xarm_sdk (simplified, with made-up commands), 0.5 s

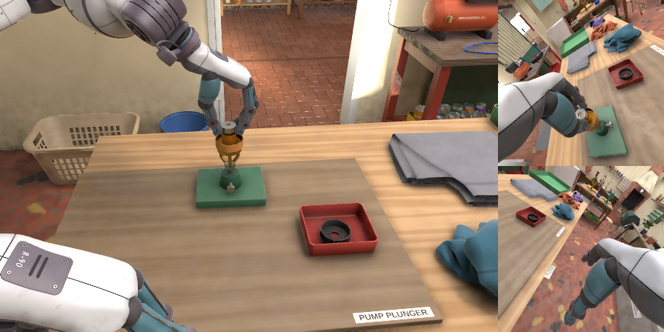R 684 -201 217, 0 0 -100, 100 0 0, 119, tips 21 -14 152, 30 130 154, 6 130 155. L 794 296 185, -1 2 -100, -96 -28 0, 22, tips 22 -36 153, 34 -78 155, 9 -79 154. Camera 812 -402 581, 3 81 -58, 100 -3 0
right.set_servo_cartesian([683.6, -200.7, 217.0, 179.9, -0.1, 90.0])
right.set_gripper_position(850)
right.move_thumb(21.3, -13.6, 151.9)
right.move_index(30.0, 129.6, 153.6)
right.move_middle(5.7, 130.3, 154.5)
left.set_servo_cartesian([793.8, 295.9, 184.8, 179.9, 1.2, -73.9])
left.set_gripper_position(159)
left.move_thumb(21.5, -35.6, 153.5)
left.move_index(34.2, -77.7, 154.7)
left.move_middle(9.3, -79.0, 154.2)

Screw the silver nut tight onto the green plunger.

right.set_servo_cartesian([684.1, -201.4, 216.5, 179.9, 0.0, 90.0])
left.set_servo_cartesian([794.5, 296.5, 184.5, 180.0, 0.1, -120.4])
left.set_gripper_position(52)
left.move_thumb(22.7, -53.8, 148.5)
left.move_index(32.0, -69.4, 151.9)
left.move_middle(9.0, -72.1, 151.9)
